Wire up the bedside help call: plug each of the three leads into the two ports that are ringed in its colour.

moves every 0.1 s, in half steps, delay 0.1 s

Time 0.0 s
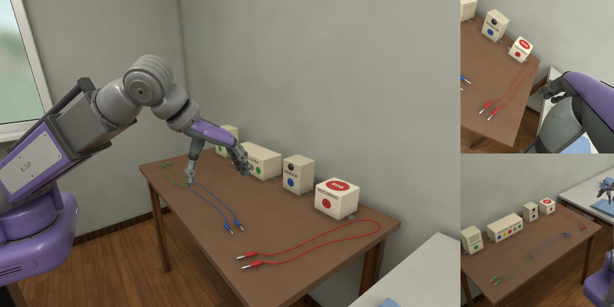C520 R488558374500600500592500540093t515490622i521603619m504605623r487605619l472601598e443520368

hold
Rm500499500
Ri498500500m500485501r500493502l500498501
Ri496500500m500461494r500464501l501481507
Ri495500500m501443477r501442485l504457503
Rm502450466r503440464l509440482
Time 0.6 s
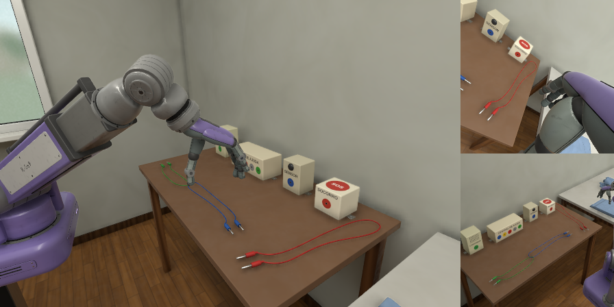C520 R488558374500600500592500540079t515490622i517603619m504565617r487569620l473580605e444520368

Rm502472471r504463462l509453467
Rr503485473
Rm501497494r501497492l502495488
Rm500499498r500499497l502499498
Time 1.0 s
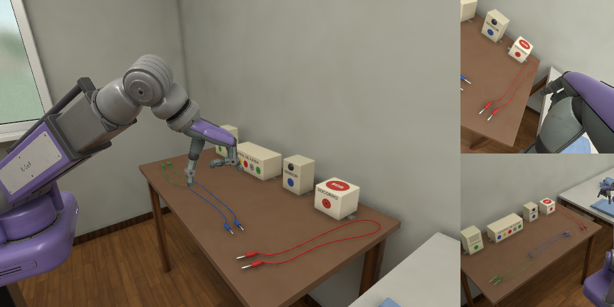C520 R488558374500600500592500540065t515490622i516603619m506537588r491532582l481533574e443520368

Rr500499498l501499498 B505501500
B518503500
R502500502r500500498l501500497 B533506499
B545508499
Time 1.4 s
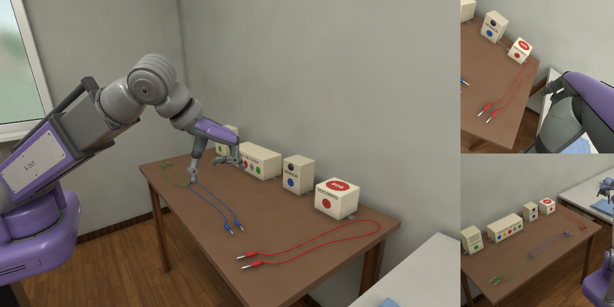C520 R493558377500600500592500540065t515490622i516603619m506536587r491531580l481532572e449520371

Rr500500499l501500499 B550509499
Rr500500498 B546508500
B536506500
Rr500500499 B519503500
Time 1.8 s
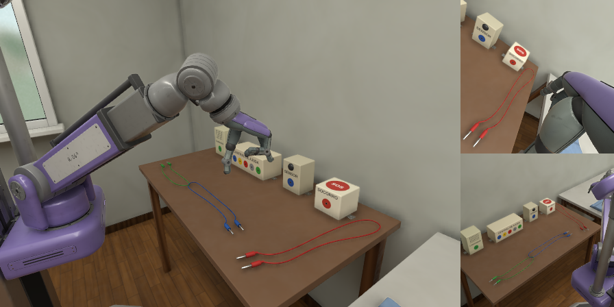C520 R510559388500600500592500540065t515490622i516603619m506536587r491531579l482532571e465520382

hold
hold
hold
hold
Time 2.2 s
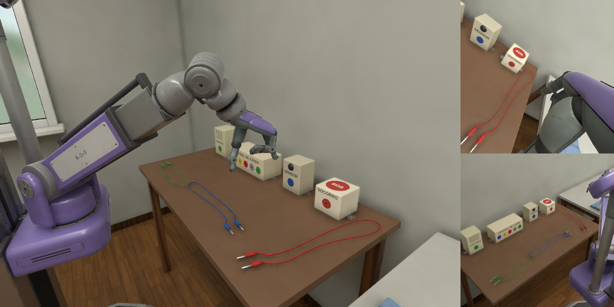C520 R510558388500600500592500540065t515490622i516603619m506536587r491531579l482532571e466520382

hold
hold
R498506502491494496500t500501500
R501516504482488491500t500504500i499496501
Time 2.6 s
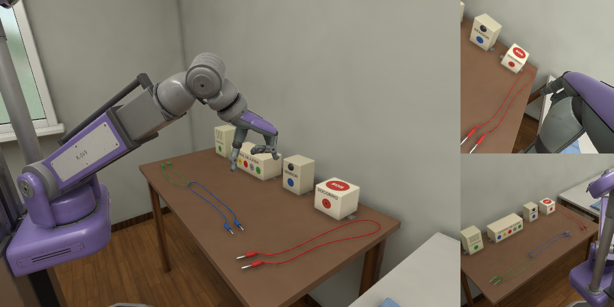C520 R511559388501600498591500541065t515490622i516603619m506536587r491531579l482532571e466520383

R502538508479480488500t500508500i499493502
R504558507479472486500t500510500i500491502
R504576507479464486500t500510499i500492502
R504586507481458487500t500510495i500493500
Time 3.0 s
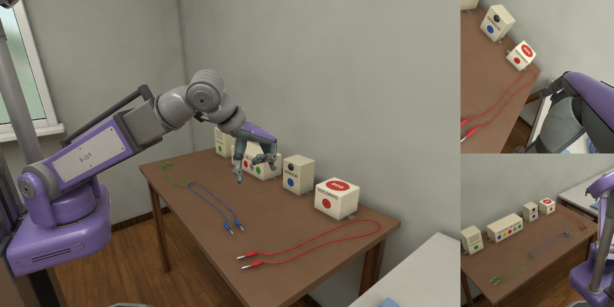C520 R512570389511598484582500557049t515501622i515594621m506536587r491531579l482532571e464530386

R503590505485454487500t500511488i500491493
R503588504489454486500t500510487i500490487
R503586504491454487500t501510489i501490485
R502584502492454489500t501509493i501490490
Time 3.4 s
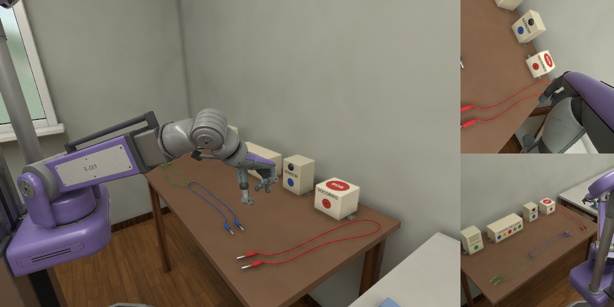C520 R513588390526595481559500580029t516515608i515581610m506536587r491531579l482532571e464546384

R502584502494450491500t502510496i502490496
R502582502496450493500t501510498i501490499
R504578501499448496500t501504499i501495500
R505576503500448500500t500502499i500495499
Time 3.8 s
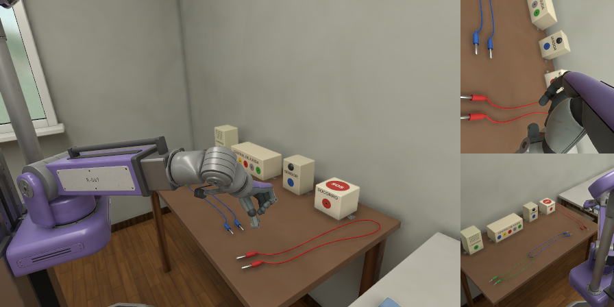C520 R514605391536593489528500596012t517526604i517570606m506536587r491531579l482532571e469560378

R507574503501448506500i500496500
R509572504500448512500t500502500
R511566506500450520500t500503500i500498500
R510560508496454529500t500501500i500497499m500500499r500500499
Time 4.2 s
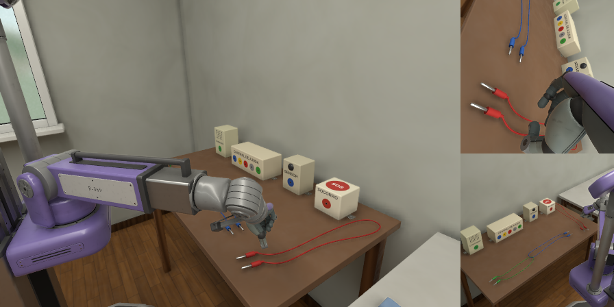C520 R516620392531595502492500600009t517528604i518566606m506536587r491531579l482532571e483571373

R507556507491462538500t500504499i501495498m500499497r500499497l501500498
R506550507490470543500t500501500i500501500m500500501r500500499l501500500
R503540504488480541500i500502500m500500501l500500501
R500530502489488535500
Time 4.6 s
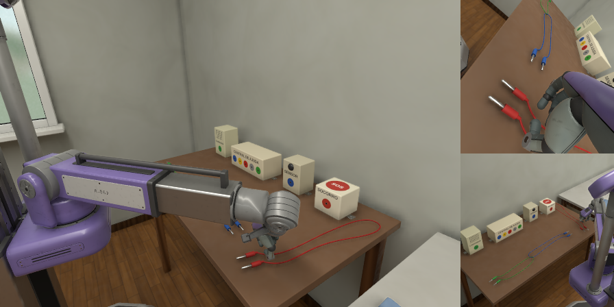C520 R516631394503600501470500595006t517530604i518565605m506536587r491531578l482532570e503579376

R498516500493494524500
R498508500496498513500
hold
R500500500
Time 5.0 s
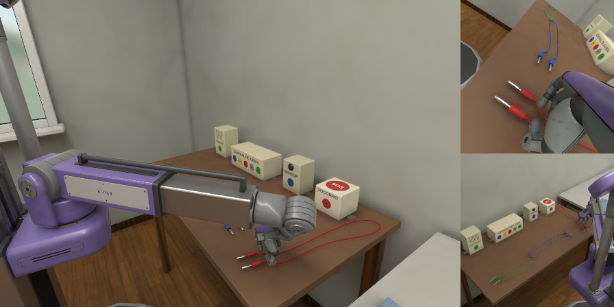C520 R516633393492600497467500595007t517529604i518566605m506536587r491531578l482532570e508582377

hold
hold
R498498500
hold
hold
R498496500
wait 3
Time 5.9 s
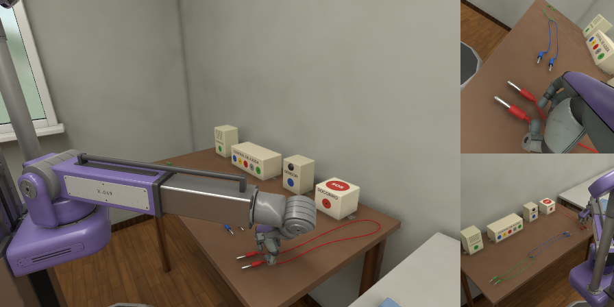C520 R516633394492600498467500595007t517529604i518566605m506536587r491531578l482532570e508582377

R496500499
R494504499500502500500
R491508498500504500500
R491508498500504500500
R491508498498504500500
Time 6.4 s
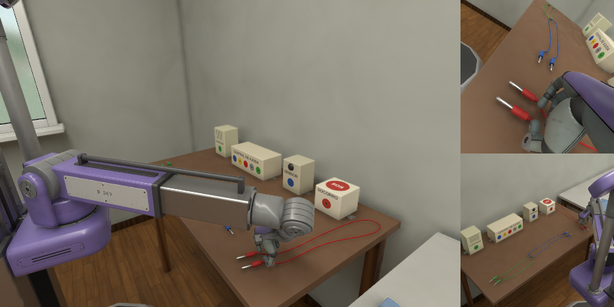C520 R514634393492600498469500595007t517529604i518566605m506536587r491531578l482532570e507583377

R494508499
R494508499500504500500
R493508497
R493510497
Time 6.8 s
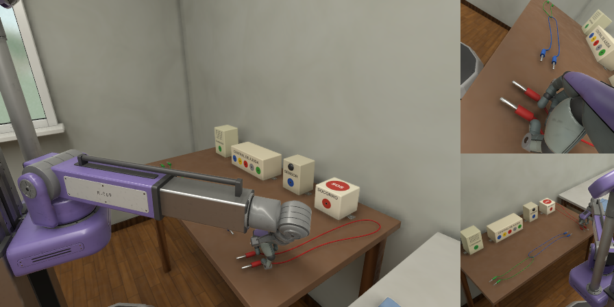C520 R513636393492600498472500596007t517529604i518566605m506536587r491531578l482532570e505585376

R494510499500502500500
R494510499
R494508499
R496510499
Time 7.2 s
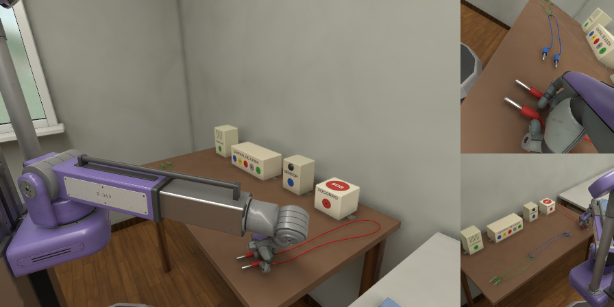C520 R512639393492600498473500596007t517529604i518566605m506536587r491531578l482532570e504587376

R496510499
R496510499
R498506498
R498506500
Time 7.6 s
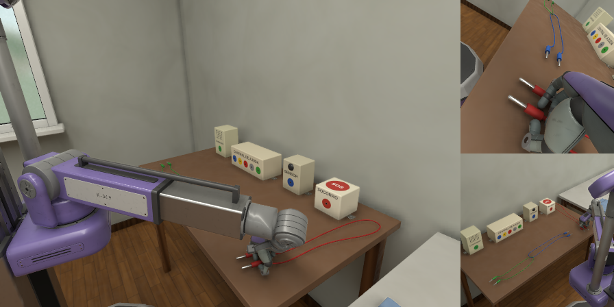C520 R511641392491600498472500596006t517529604i518566604m506536587r491531578l482532570e503588376

R498498500
Ri499500501
R500498500
hold
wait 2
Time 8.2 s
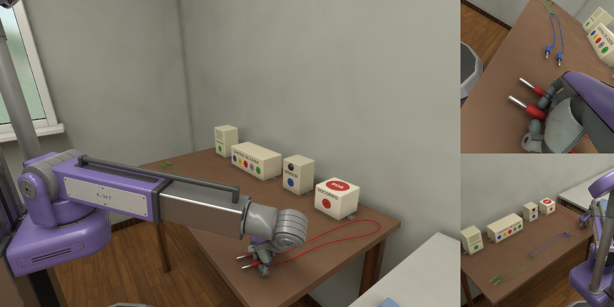C520 R511640392491600498472500596006t517529604i518565605m506536587r491531578l482532570e503588376

Rt500502500i500498500
Rt501505500i501495499
hold
Ri501495499
Rt500502500i501496499
Rt500498500i499500500
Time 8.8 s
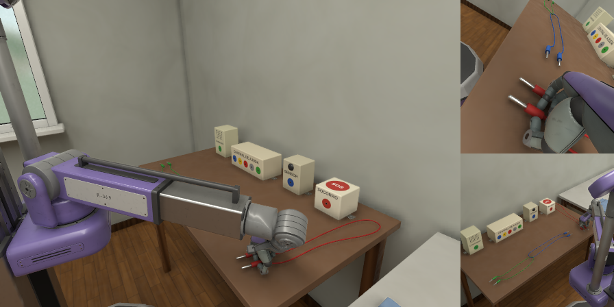C520 R512641392491600498472500596000t518534604i519560604m506536587r491531578l482532570e503588376

Rt500505497i501494497m500499498r500499498l501500498
Rt501513492i502488492m500498496r500499496l502499496
Rt502516490i504485489m500498496r500499496
R498494500t502515491i503486490m500498496r500499496l502499496
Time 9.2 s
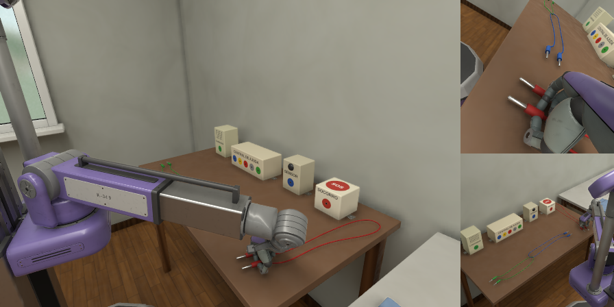C520 R512641392491600498473500596000t518535603i519558603m506535584r492531576l482531568e503588376

R498488500t502517491i504484490m500498496r500499496l502500496
R500478500m500499496r500499496l501499496
R500472500m500499496r500499496l501499496
R498474500t502517489i504484489m500499496r500499496l500500496
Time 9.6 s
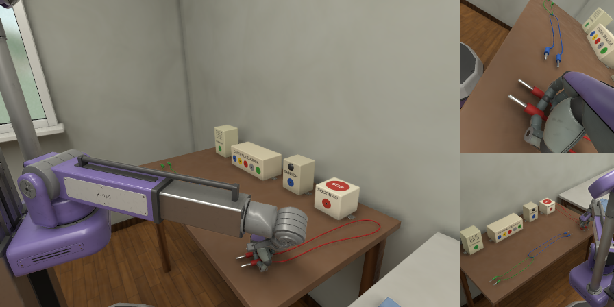C520 R512638392492600498473500596000t518536604i519558603m507533579r492529572l484530562e503585376

R498480500m500499496r500499496
Rm500499496r500499496
Rm500500496r500500496l500501498
hold
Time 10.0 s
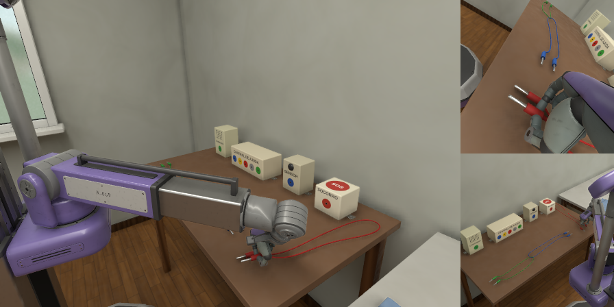C520 R511635392492600498473500596000t518536604i519558604m507532574r492528567l483531558e503583376

hold
Rm500501497r500500497
hold
R498494500501504494500
R498486500505510483500
R499476504506522468500
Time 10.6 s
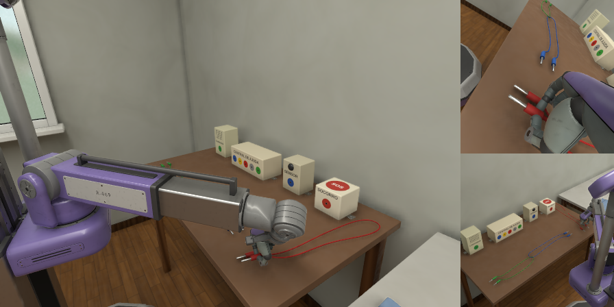C520 R512634393496600499475500597000t518536604i519558604m507533570r492528564l483531557e500582375

R502470510507536456500
R510468520505548454500
R520470529502558461500
R530476537498564472500
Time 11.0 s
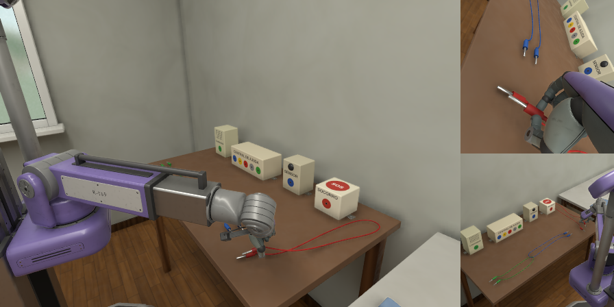C520 R515628396524597498506501600000t518536604i519558604m507533570r492528564l483531557e481577378

R537482540497566484500
R541484543499566496500
R543486542503564504500
R548488543507566507500
